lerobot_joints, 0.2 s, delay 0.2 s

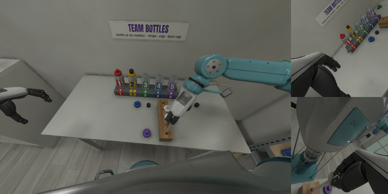R joints 87 62 -86 131 116 -68 -58, 279 -162 254, 0 1 -100, -51 86 0, 6, tips 15 34 124, 21 56 125, 4 54 125. L joints 113 96 -103 125 88 -58 5, 397 373 293, 0 0 -100, -90 43 0, 85, tips 15 3 124, 21 -97 125, 4 -97 125. Torso joints 352. Base. Camera 127 -13 622, 61 -11 -78, -18 -98 0
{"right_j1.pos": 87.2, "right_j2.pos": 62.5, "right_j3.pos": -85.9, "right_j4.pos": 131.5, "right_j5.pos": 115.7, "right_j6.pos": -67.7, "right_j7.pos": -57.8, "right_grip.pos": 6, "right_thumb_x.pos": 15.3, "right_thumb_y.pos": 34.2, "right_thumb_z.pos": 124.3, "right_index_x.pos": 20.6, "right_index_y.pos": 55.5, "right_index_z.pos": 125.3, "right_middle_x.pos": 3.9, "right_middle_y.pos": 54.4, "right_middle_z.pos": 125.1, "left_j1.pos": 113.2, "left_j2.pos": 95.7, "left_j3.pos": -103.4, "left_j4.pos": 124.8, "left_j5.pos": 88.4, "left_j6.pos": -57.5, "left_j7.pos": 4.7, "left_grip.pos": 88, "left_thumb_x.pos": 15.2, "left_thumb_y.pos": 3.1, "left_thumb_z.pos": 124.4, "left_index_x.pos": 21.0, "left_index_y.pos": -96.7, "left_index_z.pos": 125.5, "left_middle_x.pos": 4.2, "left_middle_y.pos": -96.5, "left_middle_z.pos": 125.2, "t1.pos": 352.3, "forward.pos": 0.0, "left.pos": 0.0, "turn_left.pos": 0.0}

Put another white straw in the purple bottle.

{"right_j1.pos": 91.8, "right_j2.pos": 62.2, "right_j3.pos": -81.1, "right_j4.pos": 131.0, "right_j5.pos": 122.3, "right_j6.pos": -72.4, "right_j7.pos": -55.0, "right_grip.pos": 0, "right_thumb_x.pos": 16.3, "right_thumb_y.pos": 48.3, "right_thumb_z.pos": 120.3, "right_index_x.pos": 20.6, "right_index_y.pos": 47.0, "right_index_z.pos": 122.8, "right_middle_x.pos": 3.9, "right_middle_y.pos": 49.4, "right_middle_z.pos": 123.1, "left_j1.pos": 113.2, "left_j2.pos": 95.7, "left_j3.pos": -103.4, "left_j4.pos": 124.8, "left_j5.pos": 88.4, "left_j6.pos": -57.6, "left_j7.pos": 4.6, "left_grip.pos": 88, "left_thumb_x.pos": 15.5, "left_thumb_y.pos": 2.8, "left_thumb_z.pos": 124.8, "left_index_x.pos": 21.0, "left_index_y.pos": -96.8, "left_index_z.pos": 125.5, "left_middle_x.pos": 4.2, "left_middle_y.pos": -97.1, "left_middle_z.pos": 125.2, "t1.pos": 352.1, "forward.pos": 0.3, "left.pos": 0.2, "turn_left.pos": 0.0}
